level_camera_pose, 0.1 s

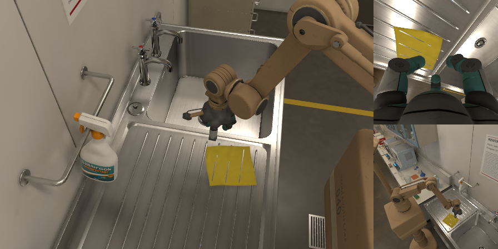R 95 927 729, 1 100 1, 25 -1 97, 45, tips 0 -33 119, 29 17 119, -28 16 120. Camera 1959, 0 78 63, 100 0 0
R524732432501600501525499597045t500500500i500500500m500500500

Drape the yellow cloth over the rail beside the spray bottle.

R524732432501600501525499597046
